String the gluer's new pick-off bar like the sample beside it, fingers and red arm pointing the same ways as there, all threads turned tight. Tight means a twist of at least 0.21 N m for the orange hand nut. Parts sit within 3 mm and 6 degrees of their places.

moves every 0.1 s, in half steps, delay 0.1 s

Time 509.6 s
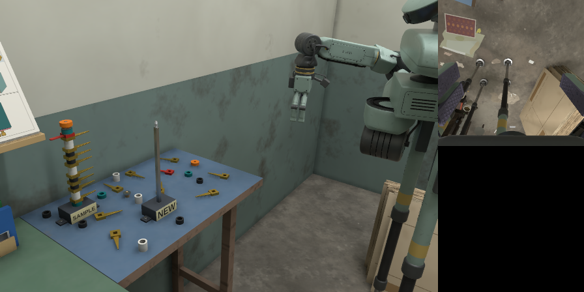C522 R569597559500600500532500595120e657556568

hold
R491496488
R476490467e465502518
R460482442500502500500e441498528
R447476422e415494532
R438472410500502502500e395492533
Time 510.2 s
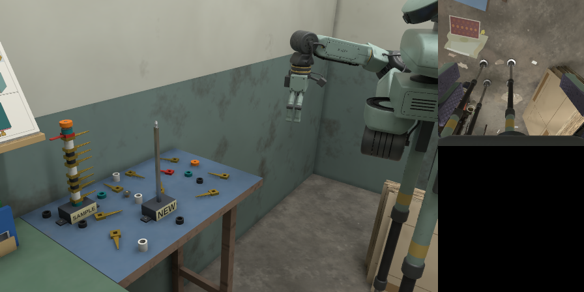C522 R563594549500600500533500594120e650556571

R435472408e387490524
R436470410500502502500e380488516
R433466409501502504500e388470495
R434462411502502508500e399460481
R434458413502500510500e396468477
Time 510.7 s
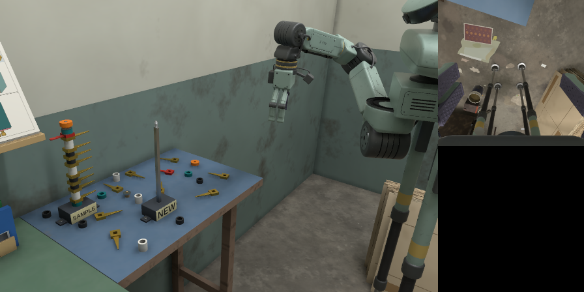C522 R545586524498600502534499594120e619551575

R436452420503500514500e396482477
R442448436504500518500e418484474
R443442439505500519500e419486468
R439434432505498519500e420476455
R438436428503496514500e413474444
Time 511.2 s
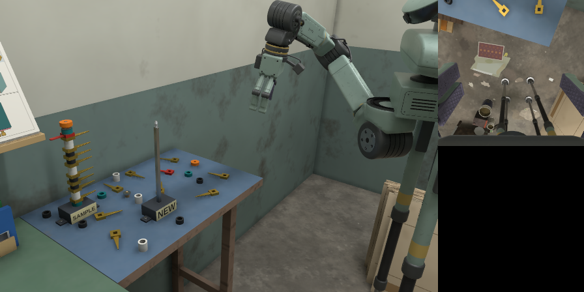C522 R528571504484599506535500594120e592544568

R441440425502496510500e416476438
R448452436e427482441
R460464452501498504500e442492452
R474478469e462498470
Re487502489
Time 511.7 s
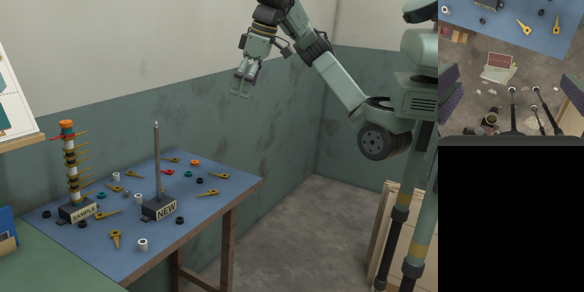C522 R514557487478597508532500595120e571538552

R500498500
hold
R500500500
R490514500500496498500
R476530504499488494500
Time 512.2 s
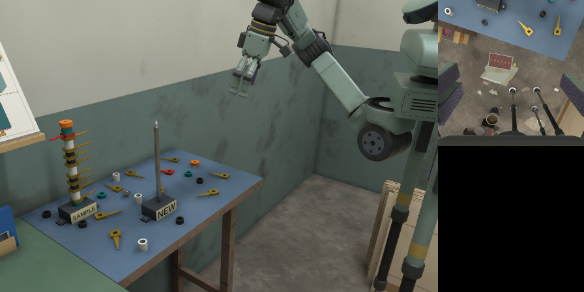C522 R514557486477597507532500595120e570538550

R460550503497480488500
R448570504496474484500
R442580505496470484500
R439584504498468484500
R441580503499470486500
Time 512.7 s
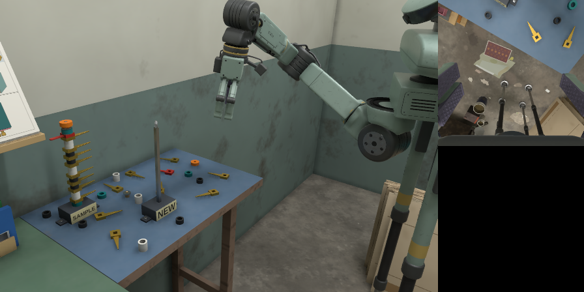C522 R501574487489599501510500599120e560549551

R441580503499470488500
R452564505500474492500
R462550503503480493500
R476530502501488496500
hold
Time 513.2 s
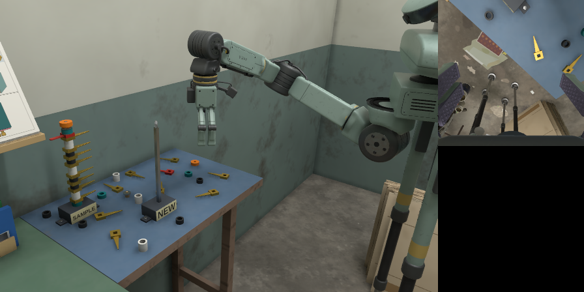C522 R488592488500600500486500599120e549562547

hold
R500498500500500502500
hold
R500500502
R503498505 B501500501
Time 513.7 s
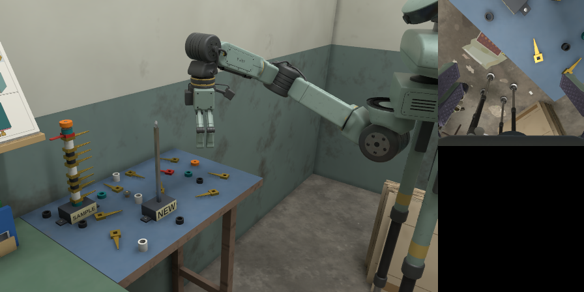C522 R487593488500600500485500599120e548563547

R508498508500502500500 B503501503
R511500512 B505501505
R514502517500502500500 B506502507
R518500523500504500500 B508502509
R520500526500506500500 B510503510
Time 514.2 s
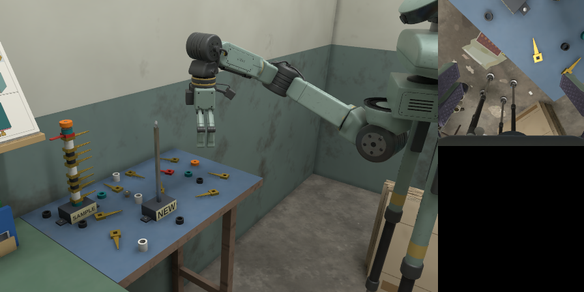C522 R487592489500600500485500599120e548563548

R523502529 B511503512
R528500530500504498500 B512503513
R532498533500506498500 B513504514
R531500538500508500500 B514504515
R532502540500508500500 B514504516
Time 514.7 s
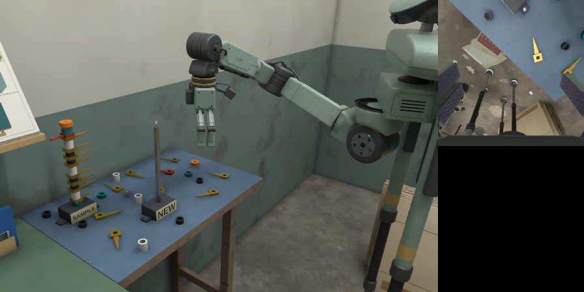C522 R487592489500600500485500599120e545564551

R534500539500506498500 B515504516
R536500541501506498500 B516505517
R534500539502506500500 B515505517
R534500541500506500500 B515505517
R534500539500506498500 B514504515
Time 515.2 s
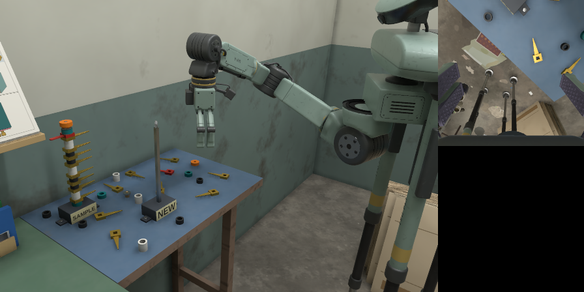C522 R487592489499600500485500599120e541565553

R531500538500506498500 B514504515
R529500534500506500500 B513503514
R526500531500506500500 B512503513
R523500528 B510503511
R522500524501504498500 B509503510
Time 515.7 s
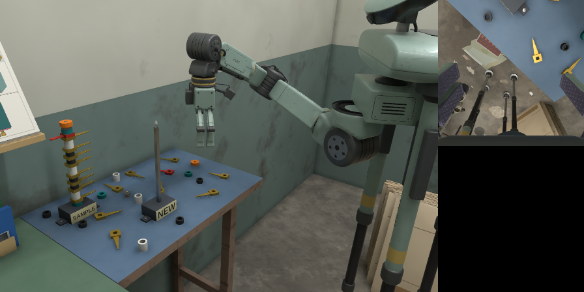C522 R487592489499600500485500599120e538567555

R517500519 B508502508
R512498516500502500500 B506502506
R509498512500502500500 B504501505
R507500504500502500500
R502500501
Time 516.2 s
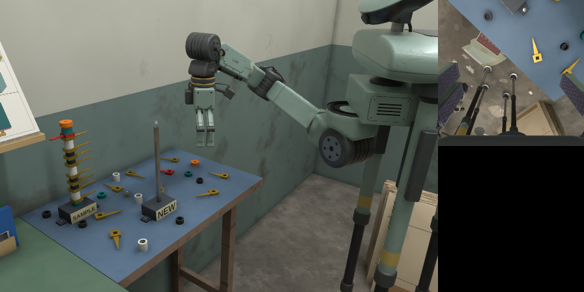C522 R487592489500600500485500599120e537568555

R500500502
hold
hold
R493516524500510508460e538488520
R486534553498522517460e580474537
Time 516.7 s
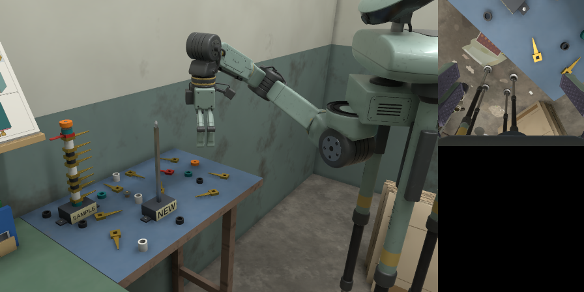C522 R487593490499600500486500599120e537568555

R479548579498532525460e599488545
R473558597501538529460e595518546
R471562605502542528460e584540542
R472564607504544526460
R475566604506542525460
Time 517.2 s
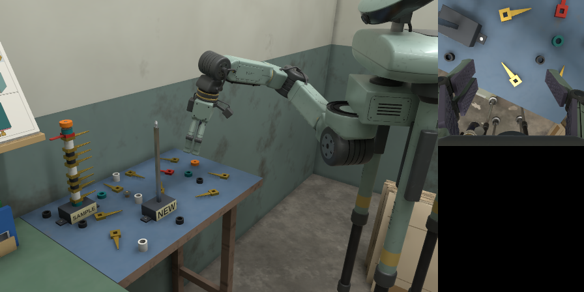C522 R480608514476597505521500598085e560570566

R478572600510542524460
R481578595511540522467
R483584586511538520500
R489572560510528516500
R494556536507518511500
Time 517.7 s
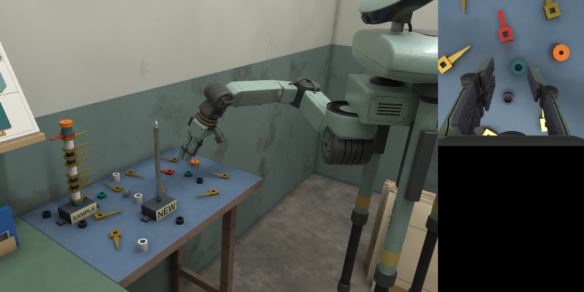C522 R475629540463590524555500584039e574581571

R498532517
R499510504502502501500
hold
hold
R498520499
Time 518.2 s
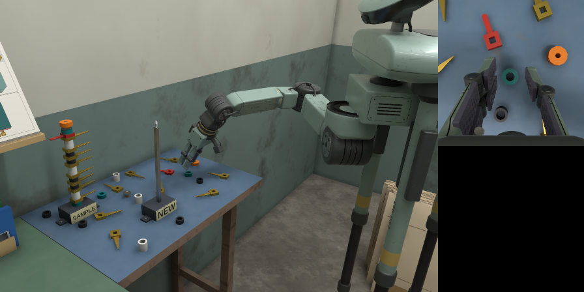C522 R475634543461587529559500580038e576584572

R498538499
R498536499
R500526500e498522500
R500514500e502516501
R500508500500500500479
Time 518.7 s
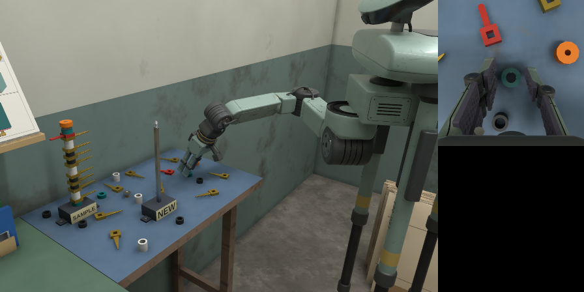C522 R474642543461587529559500581038e575588572

R500504500
hold
R500502500
hold
hold
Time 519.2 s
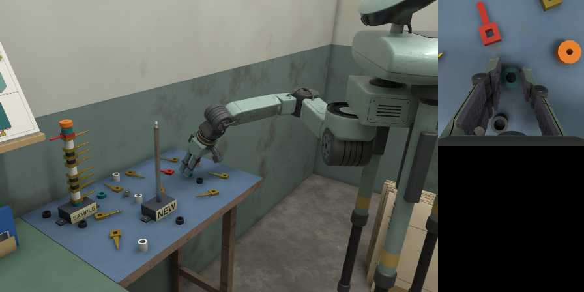C522 R474643543461587529559500580025e575589572

R499466494
R497426486500500500490
R492398473
R487386460
R483384446e453438482
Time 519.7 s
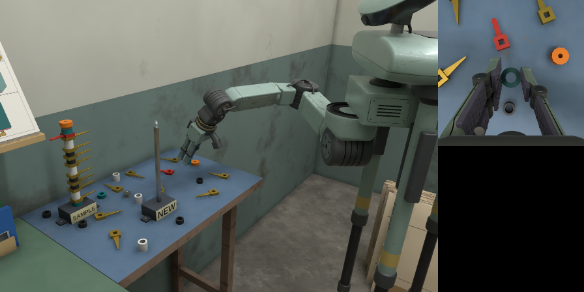C522 R473626539461587529559500581025e573581571

R484390440e447442477
R485394436e446438472
R484396432
R483398426
R484404422
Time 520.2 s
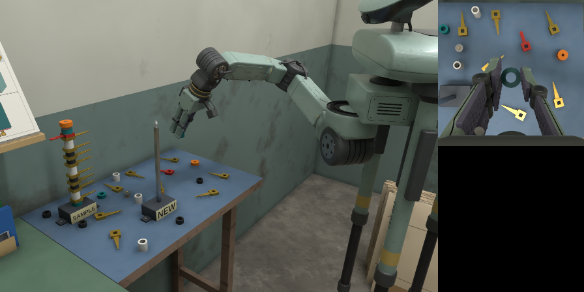C522 R469595521461587529559500580025e559563564

R482406416
R478410413
R473418412
R469428413
R469446421e443472433
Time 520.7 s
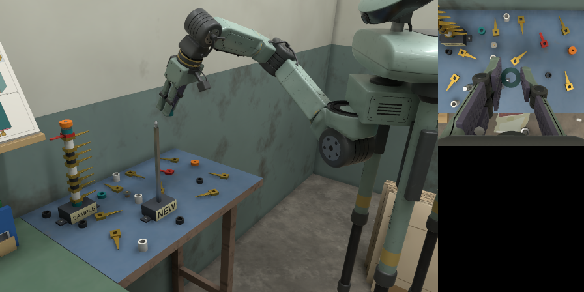C522 R463571497461588529559499580025e543546547

R472466433e439502449
R480496457e454516472
R487516478
R496514493
hold
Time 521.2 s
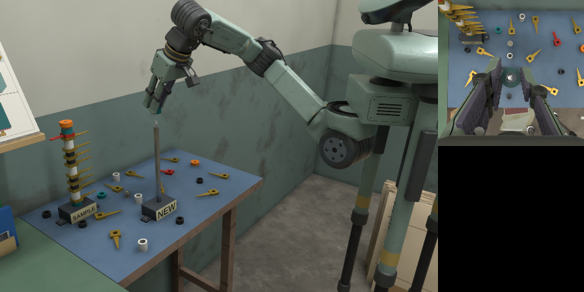C522 R457567484461587529559500580025e530544535

R500500500
hold
R500504500
R500516500
R500526498
R498520499
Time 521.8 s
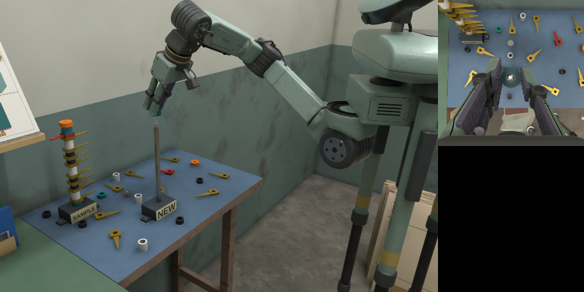C522 R457568484461587529559500581025e530545536

hold
hold
R502500500
hold
R500504500
R500510500
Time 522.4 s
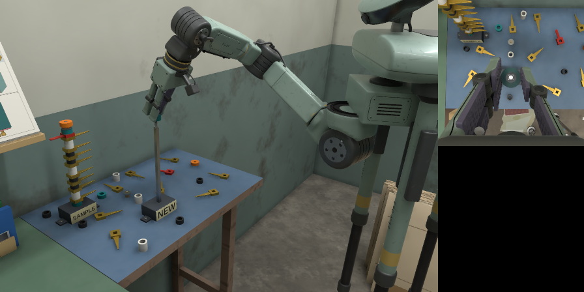C522 R457571483461587529559500581025e530546536

R500512500
R500512502
R500512502
R500510500
R500510500
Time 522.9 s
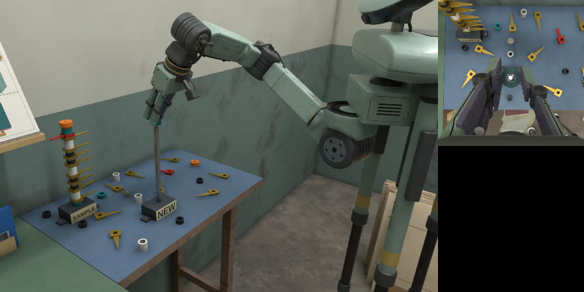C522 R457574483461587529559500581025e530547537

R500510500
R500510500
R500506500
R500504500
R500506500
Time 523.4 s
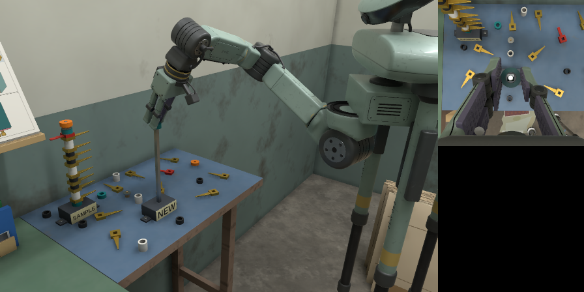C522 R457577483461587529559500580025e529548538

hold
R500502500
hold
hold
R500528500
R500560500
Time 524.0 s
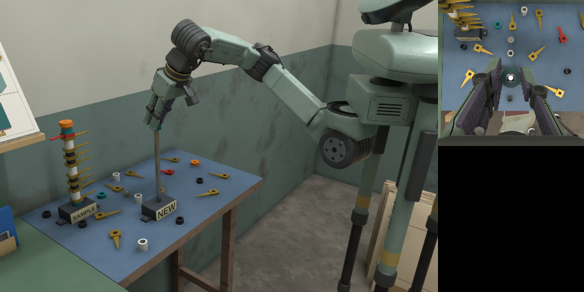C522 R457578483461587529559500581025e529548538

R500588500
R500604500
R502612500
R502608500e488552517
R501610498e485556516
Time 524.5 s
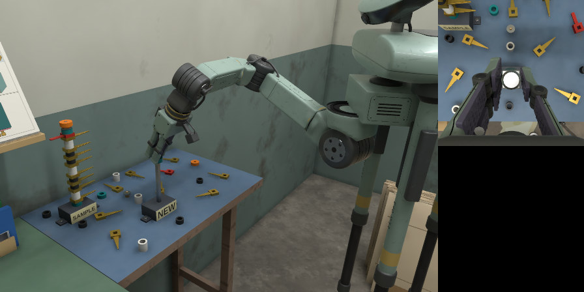C522 R457605484461587529559500580025e527558542

R500610498
R502600500
R502584500
R502554500
R502530500498500499514
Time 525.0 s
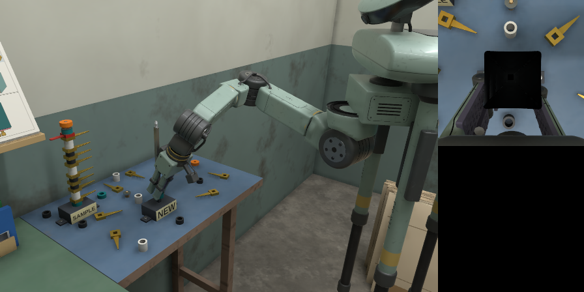C522 R457631483461587529559500580025e524570545

R500510500
R500502500
R500500500500500500500
hold
hold
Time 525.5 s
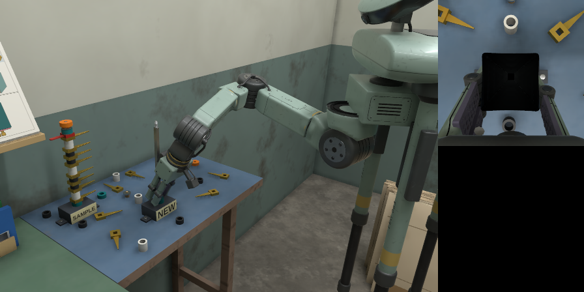C522 R457634483461588529559500580039e523573545

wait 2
R525488484500504500500
R552476469500508500500
R573474469500520500500
R581482479500536498500e485486479
R583490497500552498500e490470476
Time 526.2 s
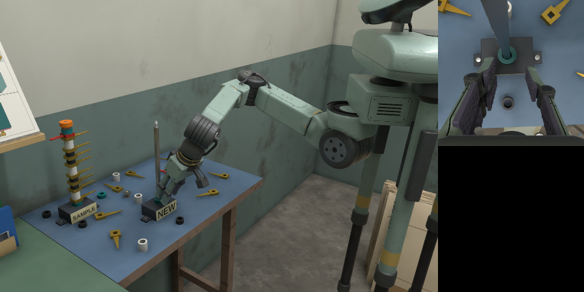C522 R467630478463588531565501576039e522569543

R582498518500566498500e502456481
R577500539500574498500e512470499
R569502558497578497500e525486519
R554502574497576497500e539496536
R547500586500576498500
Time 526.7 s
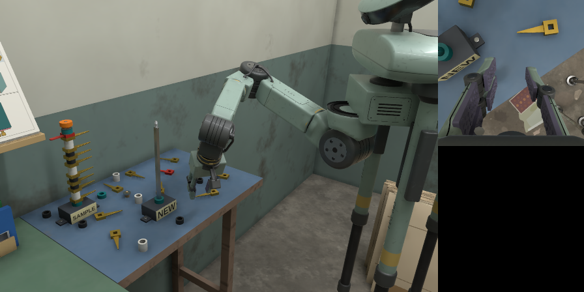C522 R488629485487588545597501526039e524562542

R537502590500574498500
R532502593500576498500
R526502586498574500500
R523504579500576500500
R520504575500580500500
